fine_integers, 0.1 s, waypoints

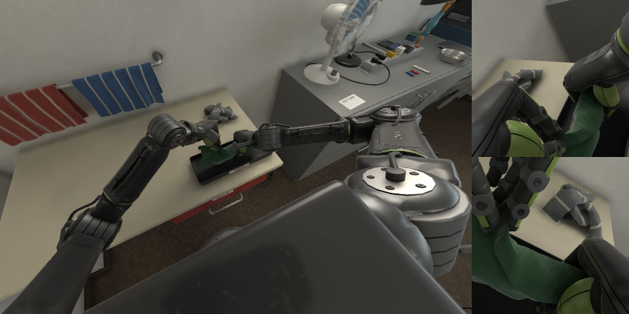R 414 -197 815, 6 18 -98, 100 -4 6, 0, tips 15 33 123, 19 48 125, 4 47 125, -12 47 120, -27 71 109. L 421 -118 895, -10 -21 -97, -74 67 -7, 0, tips 16 -34 124, 21 -48 125, 5 -47 126, -13 -47 121, -28 -49 109. Base. Head -26 57. Camera 85 -33 1349, 48 -23 -84, -44 -90 0
41444,-19739,81497,-21831,-21181,-2619,0,1463,3266,12333,1914,4769,12457,399,4695,12459,-1249,4698,12017,-2721,7052,10907,42081,-11848,89532,11838,-27147,2271,0,1615,-3402,12417,2124,-4788,12487,463,-4742,12572,-1257,-4696,12144,-2791,-4872,10876,0,0,0,-4504,10007

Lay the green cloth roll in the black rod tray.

41419,-19788,81190,-21819,-21172,-2633,54,1633,4762,11863,2036,3828,12101,483,4279,12238,-1251,4774,12114,-2697,7035,10908,42111,-11815,89021,12087,-27065,2318,0,1931,-6804,10757,1826,-2856,11501,501,-3698,11971,-1264,-4841,12156,-2776,-4859,10870,0,-14,0,-4447,9986
